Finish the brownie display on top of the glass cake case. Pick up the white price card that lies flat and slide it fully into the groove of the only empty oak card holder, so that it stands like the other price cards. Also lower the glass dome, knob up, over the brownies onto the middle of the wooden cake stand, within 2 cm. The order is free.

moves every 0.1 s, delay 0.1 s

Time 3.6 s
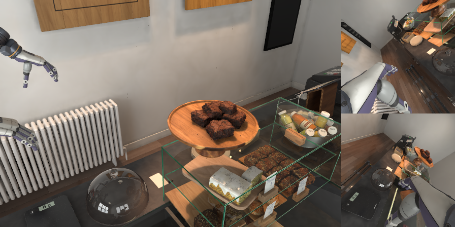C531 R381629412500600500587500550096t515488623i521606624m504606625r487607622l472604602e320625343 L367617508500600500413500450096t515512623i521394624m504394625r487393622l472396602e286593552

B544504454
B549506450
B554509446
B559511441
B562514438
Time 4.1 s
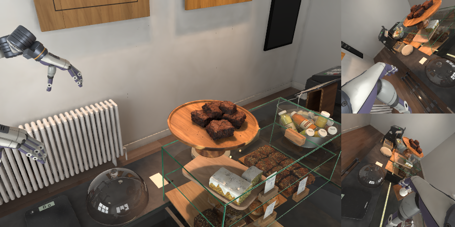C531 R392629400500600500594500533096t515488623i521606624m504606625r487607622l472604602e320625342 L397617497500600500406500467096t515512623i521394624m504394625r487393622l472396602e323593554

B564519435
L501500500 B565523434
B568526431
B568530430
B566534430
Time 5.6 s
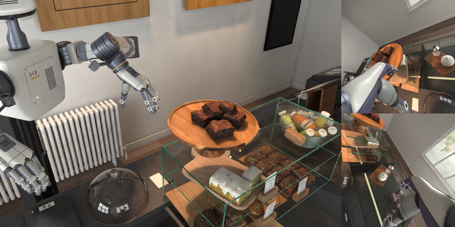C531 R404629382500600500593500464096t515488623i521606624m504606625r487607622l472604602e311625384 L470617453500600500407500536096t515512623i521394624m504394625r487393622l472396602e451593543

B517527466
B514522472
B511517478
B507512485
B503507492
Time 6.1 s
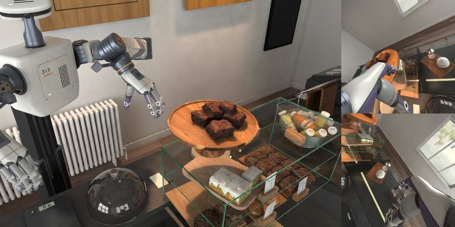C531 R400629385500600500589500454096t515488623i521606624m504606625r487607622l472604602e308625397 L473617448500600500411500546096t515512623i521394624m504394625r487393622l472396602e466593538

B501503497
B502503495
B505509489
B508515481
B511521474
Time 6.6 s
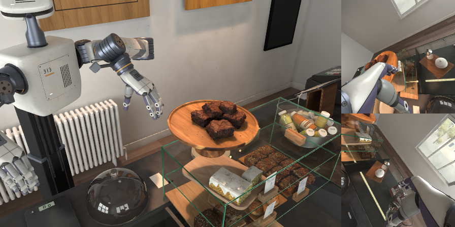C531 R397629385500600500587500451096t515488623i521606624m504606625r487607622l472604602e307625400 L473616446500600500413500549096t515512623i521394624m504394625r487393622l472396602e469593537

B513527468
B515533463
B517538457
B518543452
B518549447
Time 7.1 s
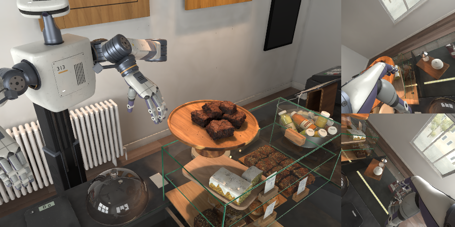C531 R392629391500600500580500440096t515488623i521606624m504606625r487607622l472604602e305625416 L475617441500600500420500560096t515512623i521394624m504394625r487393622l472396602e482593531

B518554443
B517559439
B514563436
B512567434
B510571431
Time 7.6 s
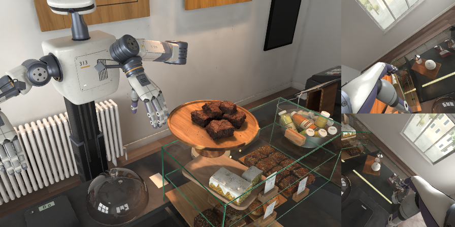C531 R385629405500600500567500425096t515488623i521606624m504606625r487607622l472604602e305625450 L477617437500600500433500574096t515512623i521394624m504394625r487393622l472396602e503593524

B507573430
B503574430
B498574429
B494572430
B491571431
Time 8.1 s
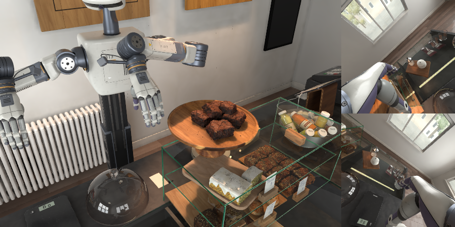C531 R377629437500600500543500410096t515488623i521606624m504606625r487607622l472604602e311625498 L474617443500600500457500590096t515512623i521394624m504394625r487393622l472396602e522593519

B488568433
B486563437
B484559440
B482554444
B481548448
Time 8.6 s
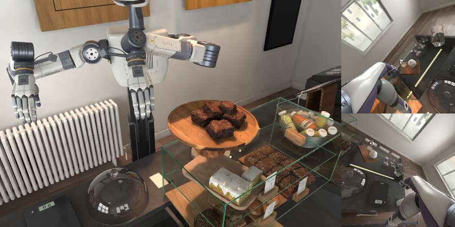C531 R373629470500600500522500402096t515488623i521606624m504606625r487607622l472604602e324625548 L469617454500600500478500597096t515512623i521394624m504394625r487393622l472396602e533593517

B481542453
B482537457
B485530464
B487524470
B488519476
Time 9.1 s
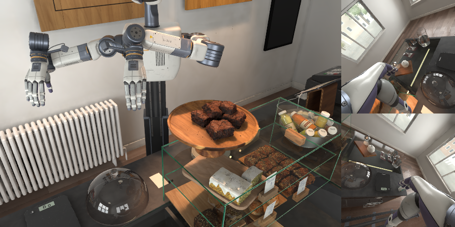C531 R371629501500600500504500400096t515488623i521606624m504606625r487607622l472604602e336625584 L463616469500600500496500600096t515512623i521394624m504394625r487393622l472396602e537593518

B491514482
B495509489
B498503495
hold
hold
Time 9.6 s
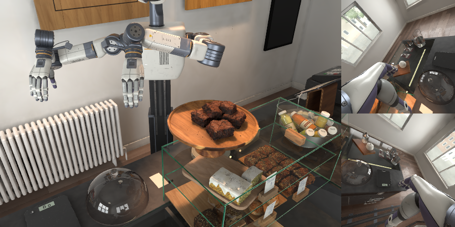C531 R371629510500600500499500400096t515488623i521606624m504606625r487607622l472604602e341625597 L461616473500600500500500600096t515512623i521394624m504394625r487393622l472396602e538593519

hold
hold
hold
hold
Lr500502500
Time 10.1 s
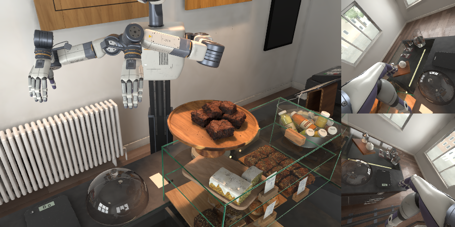C531 R371629509500600500499500400096t515488623i521606624m504606625r487607622l472604602e341625597 L461617472500600500500500600096t515512623i521394624m504394625r487393622l472396602e538593519

Li501500500m501500500r500520501l501508504
Li502500500r501552487l503537506
Lm502500500r502563457l507561486
Li502500500r502544447l506555457
Lr502516459l505528452
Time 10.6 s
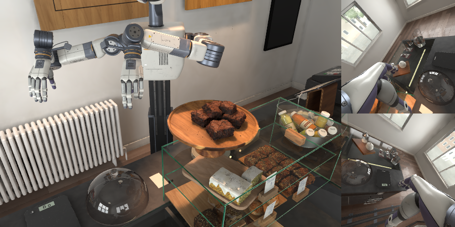C531 R371629509500600500499500400096t515488623i521606624m504606625r487607622l472604602e341625597 L460617472500600500500500600096t515512623i523394624m505394625r489455596l475447601e538593519

Lr501502486l501504471
Lr500500498l500499491
Lr500500498
Rr500499500 Lr500500498l500500498
Ri501500500m501500500r500480501l501492504 Lr500500498
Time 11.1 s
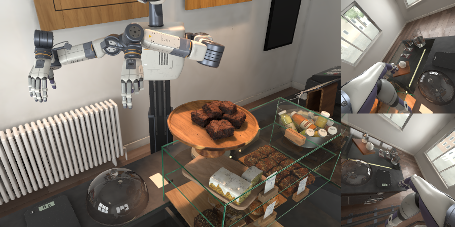C531 R371629509500600500499500400096t515488623i521606624m504606625r487607622l472604602e341625597 L460617472500600500500500600096t515512623i524395624m506394625r490461569l479461561e538593519

Ri502500500m502500500r501448487l503463506 Lr500500498
Rr502437457l507439486
Ri502500500r502456447l506445457 Lr500499499
Rr502484459l505472452
Rr501498486l501496471
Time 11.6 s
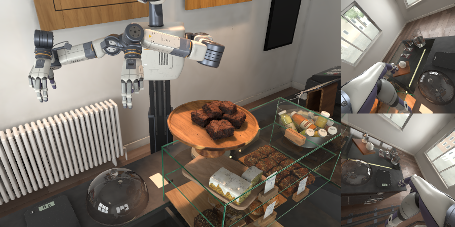C531 R371629509500600500499500400096t515488623i523605624m506606625r489540577l480539578e341625597 L461617472500600500500500600096t515512623i524395624m506394625r490460566l479461559e538593519

Rr500500498l500501491
Rr500500498l500500498 L498503499500501500500t500495501i500507501m500506500
Rr500500498l500500498 L488518494500508499500t500488501i500515501m500512500
Rr500500498 L477536489501515499500t500488501i500514501m500512500
Rr500500498 L471547486501518498500t500487500i500511500m500512500
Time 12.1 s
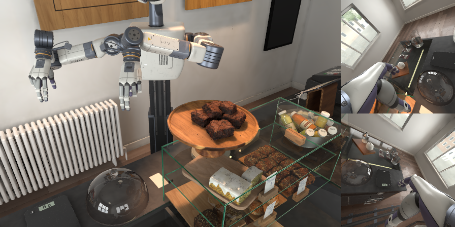C531 R371629509500600500499500400096t515488623i524605624m506606625r490539568l479539560e341625597 L458621471501600500507500600085t515504624i524406626m506402625r490460566l479461559e537594519

L472549486500518499500t500488500i500511500m500512500
Rr500501499 L475551489499519499500t500487500i500511500m500512500e490528499
L478553491499519500500t500497500i500499500m500501500e493527500
L482552492500518501500t500486499i499504499m500505499r500500498l500500499
L484553491501518502500t500497500i500503500m500505500r500500499l500500501
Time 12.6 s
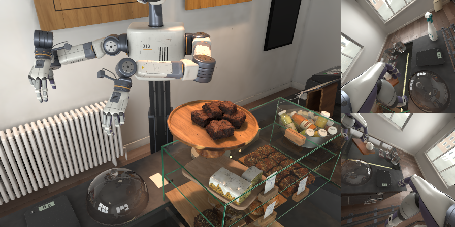C531 R371629509500600500499500400096t515488623i524605624m506606625r490540566l479539559e341625597 L446644465503600500536499593057t515489624i524419626m506416625r490460566l479461559e531608518

L486554488500519502500t500497500i500505500m500505500r500500501e494526503
L489554486499518503500t500496500i500503500m500503500r500500501l500500501e493520502
L494547489499512502500t500501500i500501500e495518503
L499541494500506501500
L501534498i500499500
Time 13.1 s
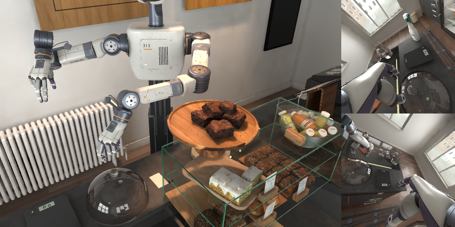C531 R371629509500600500499500400096t515488623i524605624m506606625r490540566l479539559e341625597 L439673460500600500562499578046t515483624i523422625m506421625r490460566l478461560e527620519

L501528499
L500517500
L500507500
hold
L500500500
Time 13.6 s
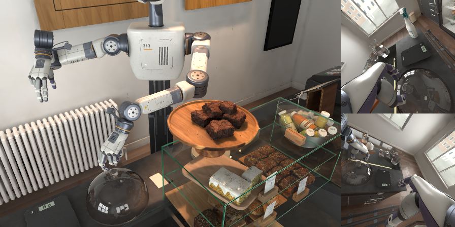C531 R371629509500600500499500400096t515488623i524605624m506606625r490540566l479539559e341625597 L439682459500600500563500578049t515485624i523421625m506421625r490460566l478461560e526627521

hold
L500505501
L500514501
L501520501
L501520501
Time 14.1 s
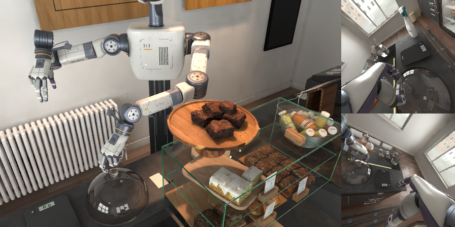C531 R371629509500600500499500400096t515488623i524605624m506606625r490540566l479539559e341625597 L439685459500600500563500578049t515485624i523421625m506421625r490460566l478461560e525628521

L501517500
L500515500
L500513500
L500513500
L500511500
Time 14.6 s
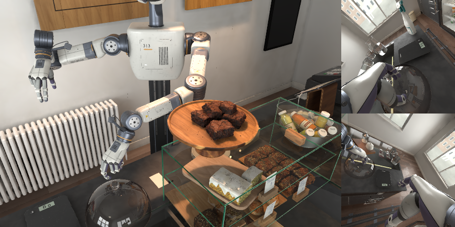C531 R371629509500600500499500400096t515488623i524605624m506606625r490540566l479539559e341625597 L440693460500600500563500578049t515485624i523421625m506421625r490460566l478461560e524633522

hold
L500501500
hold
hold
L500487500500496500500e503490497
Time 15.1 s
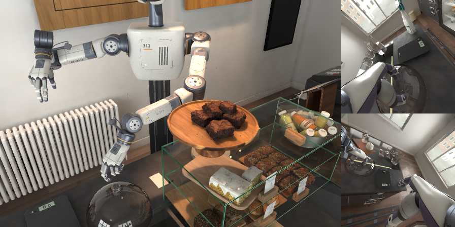C531 R371629509500600500499500400096t515488623i524605624m506606625r490540566l479539559e341625597 L440696460500600500563500578049t515485624i523421625m506421625r490460566l478461560e524634523

L500476500499491500500e503484494
L502472498499487500500
L505479497500484500500
L508485495500483500500
L509490494500483500500
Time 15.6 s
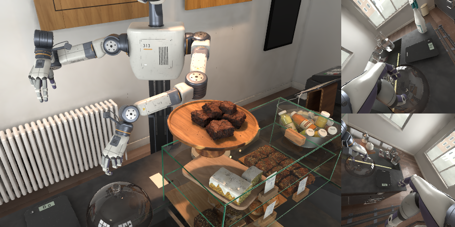C531 R371629509500600500499500400096t515488623i524605624m506606625r490540566l479539559e341625597 L441686459500600500547500589049t515485624i523421625m506421625r490460566l478461560e525628521

L509493493500482500500
L508495494500482500500
L508495494500483500500
L508495495500484500500
L506496496500490500500
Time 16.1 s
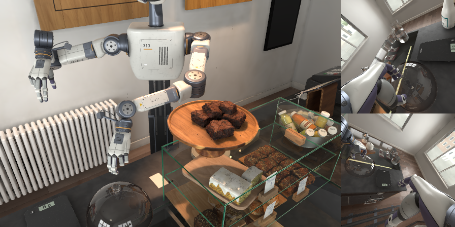C531 R371629509500600500499500400096t515488623i524605624m506606625r490540566l479539559e341625597 L445683456500600500520501598049t515485624i523421625m506421625r490460566l478461560e523627521

L503499498500496499500
L501500499
hold
hold
B503496503
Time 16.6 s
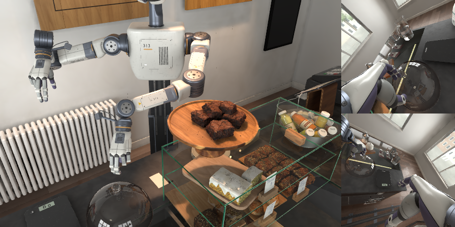C531 R371629509500600500499500400096t515488623i524605624m506606625r490540566l479539559e341625597 L447682455500600500511500599049t515485624i523421625m506421625r490460566l478461560e522626521

B510486511
B518472522
B524462530
B526459532
B522464527
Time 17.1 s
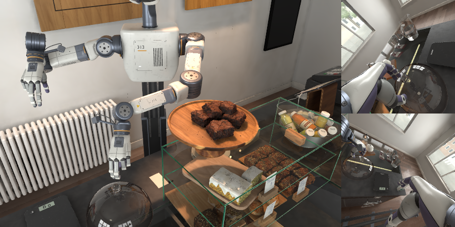C531 R367629494500600500506500400096t515488623i524605624m506606625r490540566l479539559e333625582 L446682445500600499504501600049t515485624i523421625m506421625r490460566l478461560e518626517

B514476518
hold
L507495507
L506496506499500501500
hold
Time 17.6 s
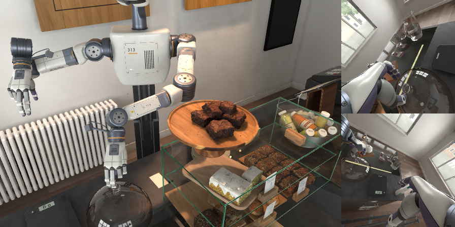C531 R364629484500600500511500401096t515488623i524605624m506606625r490540566l479539559e324625567 L445682439500600500500500600049t515485624i523421625m506421625r490460566l478461560e512626513

L497502497
hold
hold
hold
hold
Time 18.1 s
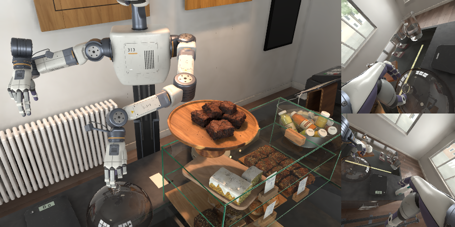C531 R363630483500600500511500401096t515488623i524605624m506606625r490540566l479539559e324625568 L444683438500600500500500600049t515485624i523421625m506421625r490460566l478461560e513626513

hold
L500510500
L500520499
L500523501
L501518501
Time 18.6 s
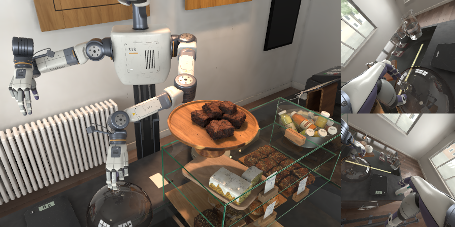C531 R364629484500600500511500401096t515488623i524605624m506606625r490540566l479539559e324625568 L445686439500600500500500600049t515485624i523421625m506421625r490460566l478461560e513628513

L501515501
L501514501
L500513501
L500512499
L499508499
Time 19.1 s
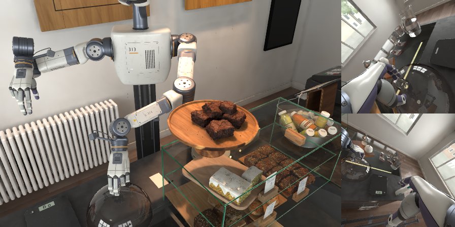C531 R364629484500600500511500401096t515488623i524605624m506606625r490540566l479539559e324625568 L446694439500600500500500600049t515485624i523421625m506421625r490460566l478461560e511632515

hold
L500500501
hold
hold
L499500499t500488500i500512500m500511500
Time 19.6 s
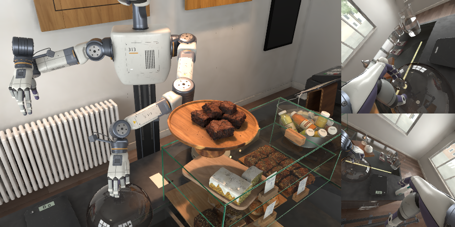C531 R364629484500600500511500401096t515488623i524605624m506606625r490540566l479539559e324625568 L446696439500600499500501600049t515485624i523421625m506421625r490460566l478461560e511633515

L498499499
L498499499t500488500i500512500m500511500
Lt500490500i500503500m500510500
Lt501494498i499505499m500503499r500500499l501500499
Lt502481493i499511496m500507496r500500497l501500497
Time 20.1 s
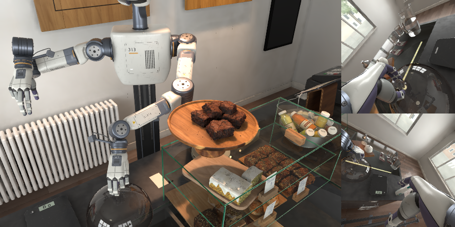C531 R364629484500600500511500401096t515488623i524605624m506606625r490540566l479539559e324625568 L445696439500600500500500600026t515473625i524431626m506433625r490460566l478461560e510633515

Lt503472488i498517494m500511493
Lt503474490i498516495r500500497l501500497
Lt503473489i498517495m499513495r500500497l501500497
Lt503474490r500500497
Lr500500497l500500498
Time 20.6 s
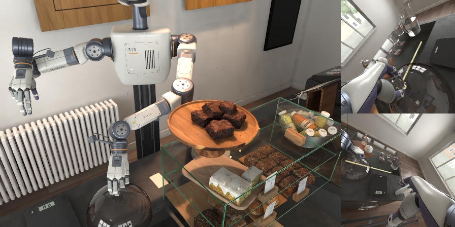C531 R364629484500600500511500401096t515488623i524605624m506606625r490540566l479539559e324625568 L445696439500600500500500600020t515470623i524434625m506435624r490460562l479461556e510634515

L500496500r500500497l500500498
L500491500
L500485500i497516495r500499498l500499498
L500477501t504469487i497518494m500514494r500499498
L500470502t504465484i496521493m500516493e507484495
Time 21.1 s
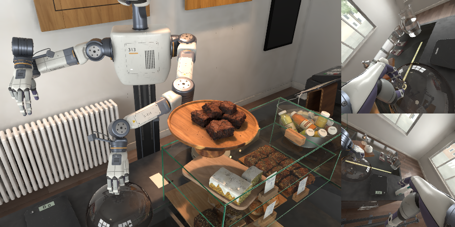C531 R364629484500600500511500401096t515488623i524605624m506606625r490540566l479539559e324625568 L445693438500600500500500600020t515470623i525434625m505435624r491460558l479460553e511633515

L499467502t505462481i496523492m500518492r499499499l500499499e506482495
L500469501e505485496
L500480500t505461480i497524491m500520491r499499499l500499499e501491497
Lr500499499l500499499e501496499
L500497501
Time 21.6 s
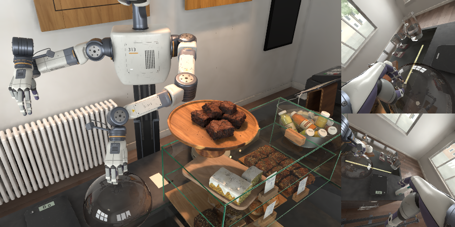C531 R364629484500600500511500401096t515488623i524605624m506606625r490540566l479539559e324625568 L445682439500600500500500600019t515469623i525435625m506436624r490459557l478459551e513626513

hold
hold
Lt508461480r500499500
hold
hold
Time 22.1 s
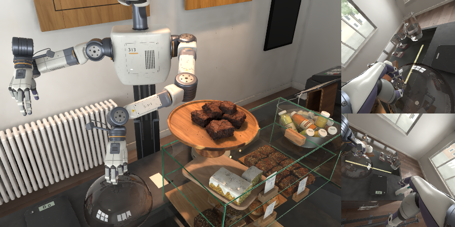C531 R364629484500600500511500401096t515488623i524605624m506606625r490540566l479539559e324625568 L445682439500600500500500600018t513469623i527436625m507436625r490458556l478458551e513626513

L500496501
Lt509461480i493524491
hold
hold
L498477511
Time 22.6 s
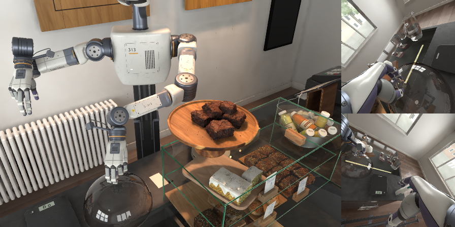C531 R364629484500600500511500401096t515488623i524605624m506606625r490540566l479539559e324625568 L445681439500600500500500600018t514469623i526435625m506436625r490457556l478458551e513626513

L496457519500501500500
L494444522499502500500e513474495
L495444522500502500500e511470496
L496443519500502500500e508461496
L497443516500502500500e506459497
